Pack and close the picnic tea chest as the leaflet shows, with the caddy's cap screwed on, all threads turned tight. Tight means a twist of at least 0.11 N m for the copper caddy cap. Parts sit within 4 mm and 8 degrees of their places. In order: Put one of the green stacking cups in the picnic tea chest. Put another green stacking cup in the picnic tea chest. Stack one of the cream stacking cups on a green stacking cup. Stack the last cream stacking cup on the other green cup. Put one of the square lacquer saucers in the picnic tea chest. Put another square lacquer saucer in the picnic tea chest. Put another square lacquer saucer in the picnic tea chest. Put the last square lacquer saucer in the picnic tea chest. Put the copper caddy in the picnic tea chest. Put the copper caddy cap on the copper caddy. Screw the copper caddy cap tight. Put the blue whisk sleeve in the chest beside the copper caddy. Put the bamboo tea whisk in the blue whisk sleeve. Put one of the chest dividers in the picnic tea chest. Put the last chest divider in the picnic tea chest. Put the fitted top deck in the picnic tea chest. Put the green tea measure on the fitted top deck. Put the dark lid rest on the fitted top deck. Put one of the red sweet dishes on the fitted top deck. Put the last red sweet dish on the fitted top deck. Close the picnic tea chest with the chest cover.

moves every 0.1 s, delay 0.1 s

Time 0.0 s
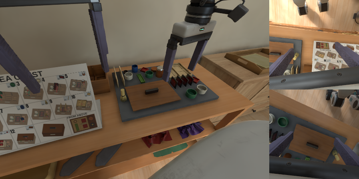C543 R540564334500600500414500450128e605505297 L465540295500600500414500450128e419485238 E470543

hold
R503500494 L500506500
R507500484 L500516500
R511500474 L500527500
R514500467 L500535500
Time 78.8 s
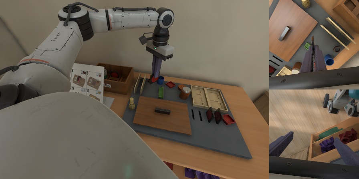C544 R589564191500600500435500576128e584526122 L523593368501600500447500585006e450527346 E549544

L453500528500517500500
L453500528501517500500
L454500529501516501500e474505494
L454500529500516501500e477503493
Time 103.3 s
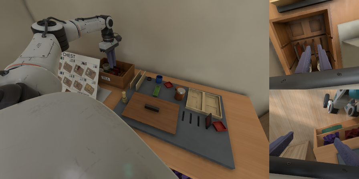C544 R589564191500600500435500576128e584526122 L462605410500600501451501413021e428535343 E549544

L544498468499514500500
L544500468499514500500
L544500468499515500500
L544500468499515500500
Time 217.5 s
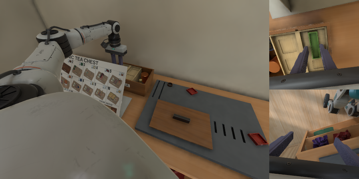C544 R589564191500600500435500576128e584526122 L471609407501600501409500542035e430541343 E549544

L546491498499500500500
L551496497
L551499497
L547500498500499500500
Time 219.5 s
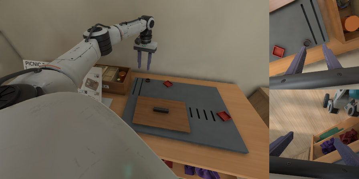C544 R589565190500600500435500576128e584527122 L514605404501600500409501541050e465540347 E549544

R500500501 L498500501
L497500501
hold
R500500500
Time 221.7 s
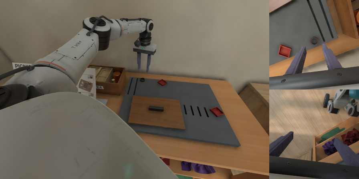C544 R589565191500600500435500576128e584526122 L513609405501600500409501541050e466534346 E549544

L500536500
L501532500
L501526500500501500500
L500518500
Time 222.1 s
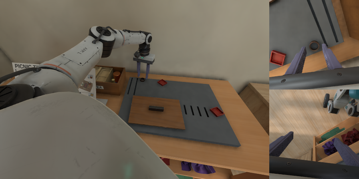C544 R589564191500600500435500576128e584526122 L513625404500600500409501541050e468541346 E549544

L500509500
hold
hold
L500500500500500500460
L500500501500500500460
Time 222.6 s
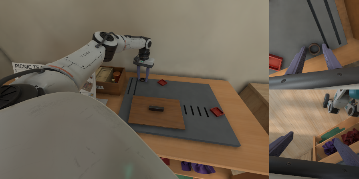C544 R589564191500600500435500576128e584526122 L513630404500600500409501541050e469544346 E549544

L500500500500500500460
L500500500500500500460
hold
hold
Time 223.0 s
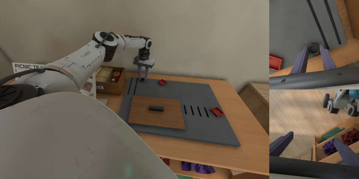C544 R589564191500600500435500576128e584526122 L513630405500600500409500541035e470544346 E549544

hold
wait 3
L499490500
L498480500
L494470500500499500500
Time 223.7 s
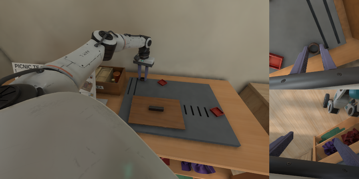C544 R589564191500600500435500576128e584526121 L512627405500600500409500542035e469543346 E549544

L488465501
L478462502500498500500
L469464503500497500500e470478501
L461470505499497500500
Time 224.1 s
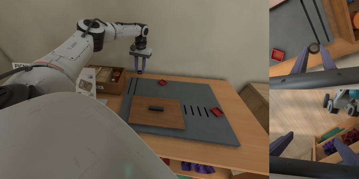C544 R589564191500600500435500576128e584526122 L505612405501600501408500539035e460535347 E549544

L456478505499496500500
L452487506500496501500
L450494506500496501500
L449499506499496501500
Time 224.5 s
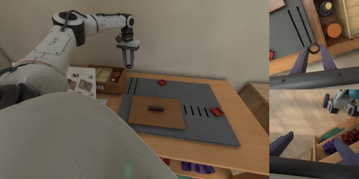C544 R589565191500600500435500576128e584526122 L485603408500600500406500534035e445530346 E549544

L449500506500495500500
L449500506500495500500
L449500506500496500500e477501493
L450501507500496501500
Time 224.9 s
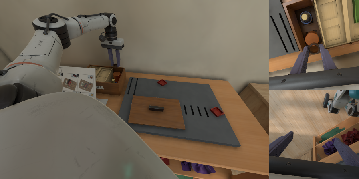C544 R589564191500600500435500576128e584526122 L463603411501600500404501527035e431532343 E549544

L450501507500496501500
L449502506500496501500
L450503506500495501500
L454504506500496501500
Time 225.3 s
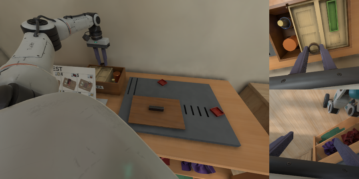C544 R589564191500600500435500576128e584526122 L440603414500600500402500521035e424534341 E549544

L460505505500497501500
L471507504501497500500
L480507503
L489505502
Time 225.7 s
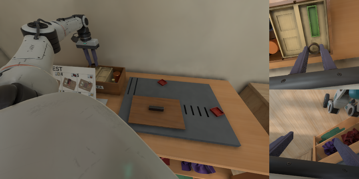C544 R589564191500600500435500576128e584526122 L425606415500600500401500516035e422536340 E549544

L497502501500500501500
hold
hold
L501505501
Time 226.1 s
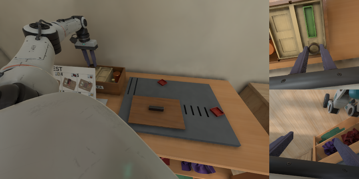C544 R589564191500600500435500576128e584526122 L423607416499600500401499516035e423536340 E549544

L502510501499500499500
L501512501
L500511500
L500509500
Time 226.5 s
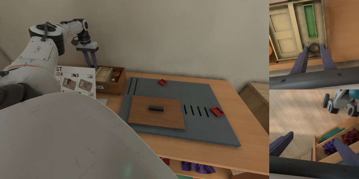C544 R589564191500600500435500576128e584526121 L423611416500600499401500516035e425538342 E549544

L500508500
L501508501
L501507500
L500504500
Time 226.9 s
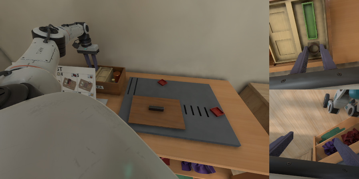C544 R589564191500600500435500576128e584526122 L424615416500600499401500516035e426539342 E549544

hold
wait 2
L500501500500500500510
L500501500500500500506
hold
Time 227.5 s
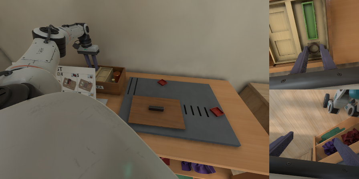C544 R589564191500600500435500576128e584526122 L424615416500600499401500516035e426540342 E549544

hold
hold
hold
hold
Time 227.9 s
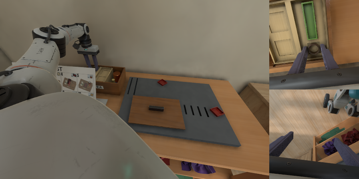C544 R589564191500600500435500576128e584526122 L424615416500600499401500516041e426540342 E549544

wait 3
L500490500
L501481500500499500500
L509478499500495500500
L519480497500490500523
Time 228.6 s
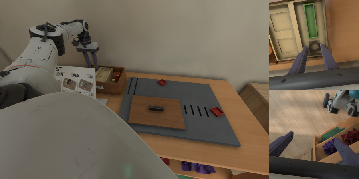C544 R589564191500600500435500576128e584526122 L424610416500600499401500514041e425538342 E549544

L526486496500486500500
L530492496500483500500
L533496496499482500500
L533497496499483500500e507493501
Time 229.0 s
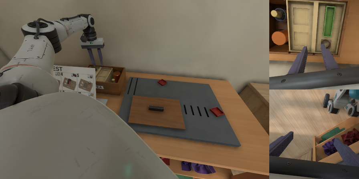C544 R589564191500600500435500576128e584526122 L436605414500600500400500492053e423535341 E549544

L533498495500483500500
L532498495500482500500
L532499496500482500500
L532500496500482499500
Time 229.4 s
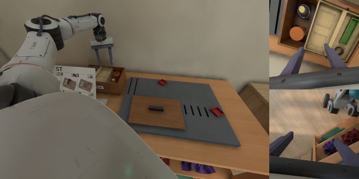C544 R589564191500600500435500576128e584526122 L451604413500600499406499466064e426533342 E549544

L532500496500483499500
L532500496500483500500
L533500496500482500500
L533501495500482500500
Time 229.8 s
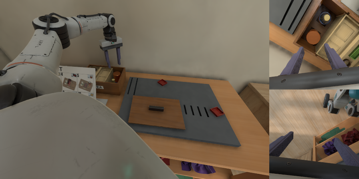C544 R589564191500600500435500576128e584526122 L465604411500600500418500442064e431532343 E549544

L532501495500483500500
L531501496500483499500
L529501497500484499500
L525502497500486500500e516496502
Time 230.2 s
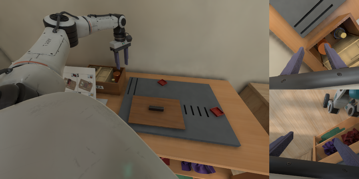C544 R589564191500600500435500576128e584526122 L479604409500600500437500423064e438531345 E549544

L515501498500492500500
hold
hold
hold
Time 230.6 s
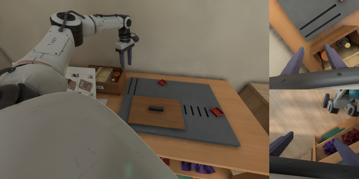C544 R589565191500600500435500576128e584526122 L484605408500600500445500417064e443530346 E549544

hold
B500500496
B500500484
B500500467
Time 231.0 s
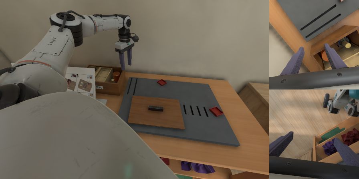C544 R589564191500600500435500576128e585526122 L484605408500600500445500417064e442531345 E549544

R500500499 L502499500 B500500451
B500500441
R500500499 L502500499 B500500436
B500500436
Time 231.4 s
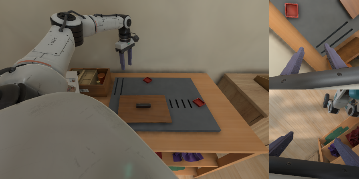C544 R589564190500600500435500576128e586527124 L484605408500600499444500417064e440531345 E549544

B500500442
B500500454
L498500501 B500500468
B500500485
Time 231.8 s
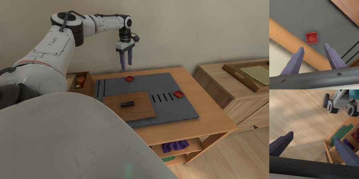C544 R589564190500600501435500576128e585527123 L485605408500600499444499417064e442531345 E549544

R500500501 L498500500
hold
hold
L500500500
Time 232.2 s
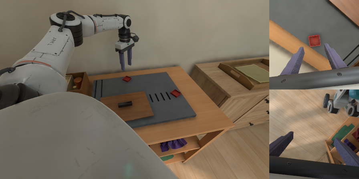C544 R589564191500600500435500576128e584526121 L484605408500600500444500417064e443530346 E549544

hold
hold
L499511500
L499522499
L499532499
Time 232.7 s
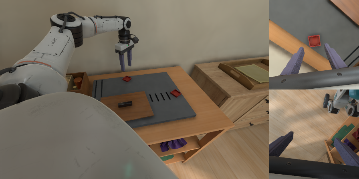C544 R589564191500600500435500576128e584526122 L484608408500600500444500417064e443531346 E549544

L499537499
L499537500
L500532500
L500525500
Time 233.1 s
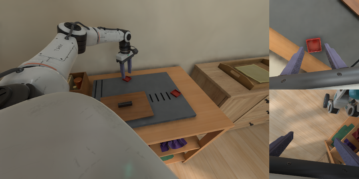C544 R589564191500600500435500576128e584526122 L483623407500600499445499417064e444537346 E549544

L500518500
L501509500
L501503500
L500500500
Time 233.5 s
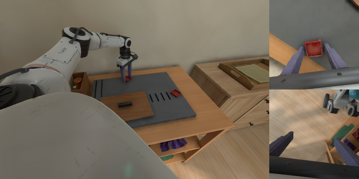C544 R589564191500600500435500576128e584526121 L484630407500600499444499417064e445541347 E549544

L500500500501500500460
L500499500501500500460
L500499500500500500460
hold
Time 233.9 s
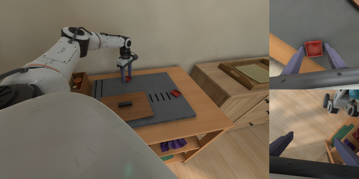C544 R589564191500600500435500576128e584526122 L484630407500600500444500417058e445541347 E549544

L500501500500500500460
L500501500500500500490
L500501500500500500490
L500501500500500500490
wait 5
L498493501500499500500e500493499
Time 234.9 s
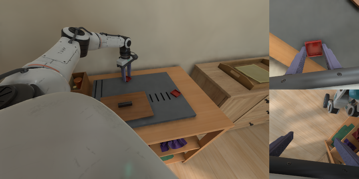C544 R589564191500600500435500576128e584526122 L483630408500600500444500417049e445541347 E549544

L493485501500497500500
L483483503500491500500
L473486505500487500500
L469483506499485500500
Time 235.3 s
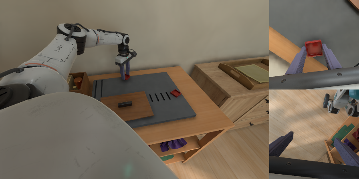C544 R589565191500600500435500576128e584526122 L480625408500600500450500413049e442538346 E549544

L471476506499485500500
L477469505500488500500
L483465503500492501500
L489468502500495501500
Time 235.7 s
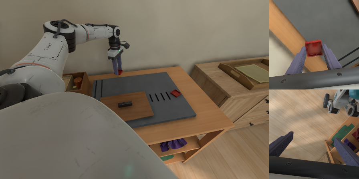C544 R589564191500600500435500576128e584527122 L468615411501600500469500405049e434535344 E549544

L493475501500497500500
L496486501500498500500
hold
L501500500
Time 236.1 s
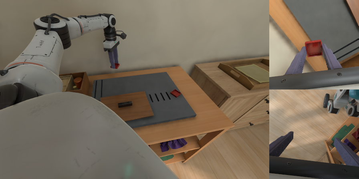C544 R589565191500600500435500576128e584527122 L464604411500600500475500403049e432532344 E549544

hold
B500500501
B500500509
B500500522
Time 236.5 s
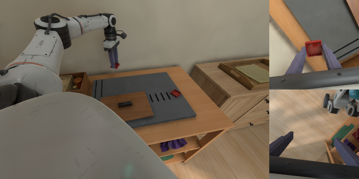C544 R589564191500600500435500576128e584526122 L464604411500600500475500403049e432532344 E549544

R500500501 L498501500 B500500538
B500500551
B500500561
R500500501 L499500500 B500500567
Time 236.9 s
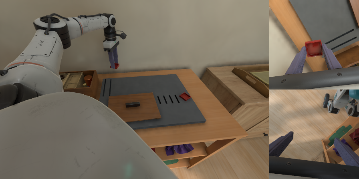C544 R589565191500600500435500576128e584526122 L464604411500600500475500403049e432532343 E549544

B500500569
B500500566
B500500560
L501499500 B500500550
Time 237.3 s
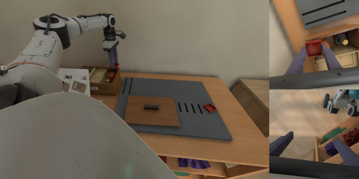C544 R589565191500600500435500576128e584525122 L463604411500600500475500403049e431533343 E549544

R500500499 L501499500500500501500 B500500537
B500500522
L501500500 B500500508
R500500499 L502500500
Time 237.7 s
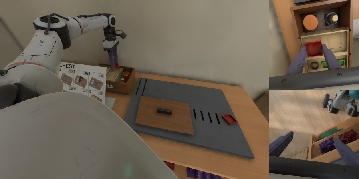C544 R589564191500600500435500576128e584526121 L464604411500600500475500403049e432532343 E549544

L502500500
hold
hold
L498507500
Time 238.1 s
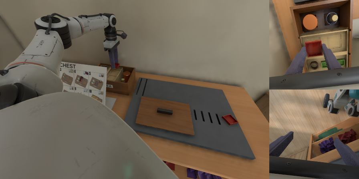C544 R589564191500600500435500576128e584527122 L464604411500600500475500403049e432532344 E549544

L497513499
L497518499
L499520500
L500516500
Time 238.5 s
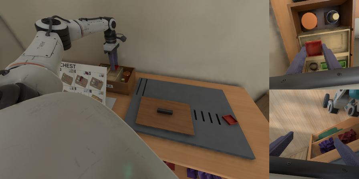C544 R589564191500600500435500576128e584527122 L463609411500600500475500403049e432534344 E549544

L501510500
L500508500
L500507500
L500504500
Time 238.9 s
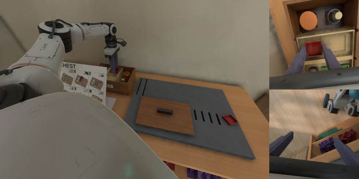C544 R589564191500600500435500576128e584527122 L463614411500600500475500403049e432536344 E549544

hold
hold
L500500500500500500510
L500500500500500500506
hold
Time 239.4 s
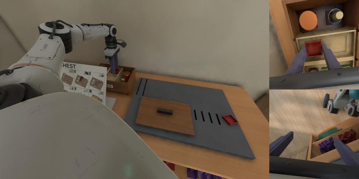C544 R589564191500600500435500576128e584527122 L463615411500600500475500403049e432536344 E549544

hold
hold
hold
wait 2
L500491500
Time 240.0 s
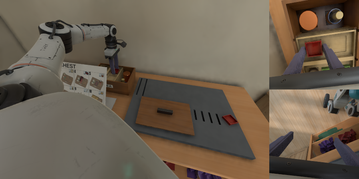C544 R589564191500600500435500576128e584527122 L463615411500600500475500403055e432536344 E549544

L502482499500501500500
L510479496500502500500
L521480491500504500509
L533485486500506500500
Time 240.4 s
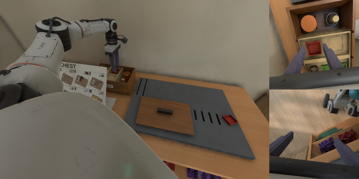C544 R589564191500600500435500576128e584527122 L466608410500600500473500404055e431535344 E549544

L542491483500508500500e511491502
L546495481500509500500e517490504
L546497480499508500500
L545499481499508500500
